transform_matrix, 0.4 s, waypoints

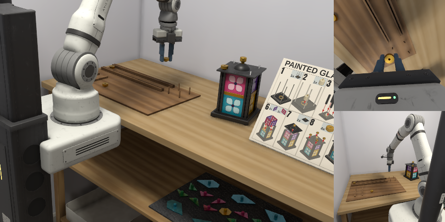R 572 82 159, 0 1 -100, 91 -42 -1, 26. Base. Camera -669 -1005 626, 70 60 -39, 67 -74 6
matrix: 0.415 0.910 0.000 0.572 0.910 -0.415 0.012 0.082 0.011 -0.005 -1.000 0.159; gripper: 0.026
base: 0.000 0.000 0.000

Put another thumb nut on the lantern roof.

matrix: -0.258 0.966 0.000 0.602 0.966 0.258 0.002 -0.029 0.002 0.000 -1.000 0.201; gripper: 0.000
